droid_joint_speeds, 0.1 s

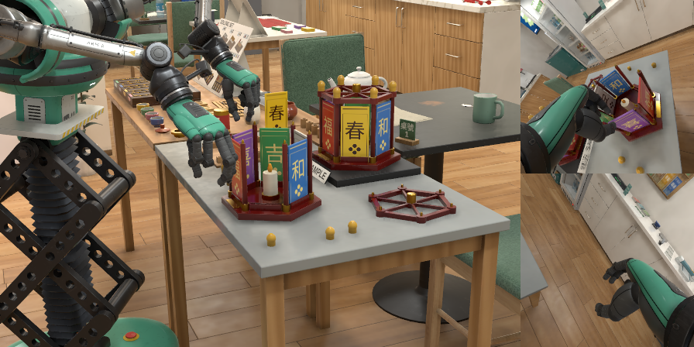R joints -21 107 14 105 65 -53 66, 511 -462 985, 1 -1 -100, 87 -50 2, 50, tips 15 14 124, 24 79 125, 6 80 125, -10 40 66, -22 39 59. L joints 116 37 -118 120 54 -51 76, 469 21 969, 7 -2 -100, -91 42 -7, 9, tips 15 -30 124, 15 -64 125, 6 -43 74, -10 -40 66, -22 -39 60. Torso joints 276. Base. Camera 830 -1666 1398, -18 93 -32, 98 18 -3

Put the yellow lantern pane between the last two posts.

[0.03, -0.02, -0.01, 0.00, 0.01, -0.01, -0.02, 0.47, 0.000, 0.000, 0.000, 0.000, 0.000, 0.000, 0.000, 0.000, 0.000, 0.000, 0.000, 0.000, 0.000, 0.000, 0.000, 0.34, 0.77, -0.26, 0.20, 0.49, 0.40, -1.06, 0.90, 0.000, 0.000, 0.000, 0.000, 0.000, 0.000, 0.000, 0.000, 0.000, 0.000, 0.000, 0.000, 0.000, 0.000, 0.000, -0.005, 0.000, 0.000, 0.00]
